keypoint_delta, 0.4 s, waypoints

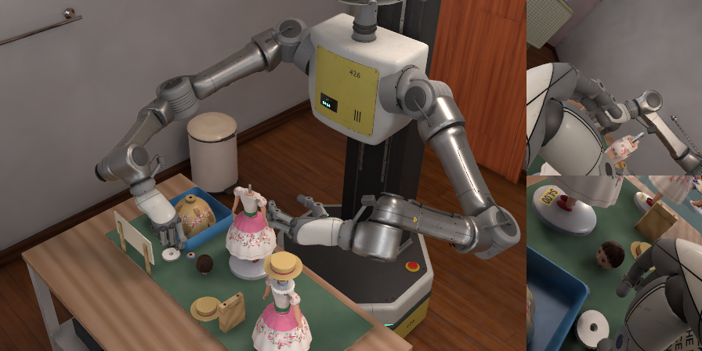R -245 1180 1276, 0 100 1, 68 0 -74, 33, tips 14 17 124, 16 85 125, 7 47 80, -11 43 71. L 49 977 1180, -47 7 88, 88 0 47, 58, tips 13 -14 134, 26 -88 135, 7 -88 136, -11 -44 71. Base. Camera 1239, 0 61 80, 100 1 0

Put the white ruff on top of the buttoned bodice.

R500546504506501490499498496t500500500i500499500m500500500r500500500 L500500500504500502496500497t500500500i500500500m500500500r500500499 B500500500
